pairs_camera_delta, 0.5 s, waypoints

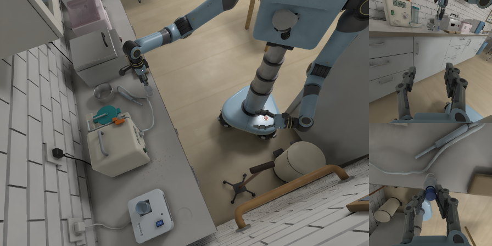R -224 -235 1081, 8 46 89, -50 -75 43, 24. L 387 -21 1029, -93 -11 36, 23 -93 29, 68. Camera 1762, -10 -44 -89

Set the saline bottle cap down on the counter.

R: position x=-1 y=-11 z=-22 rotation rx=-0.1 ry=-0.4 rz=-0.8 grip=-24 | L: position x=+0 y=+0 z=+0 rotation rx=-0.4 ry=-0.1 rz=+0.2
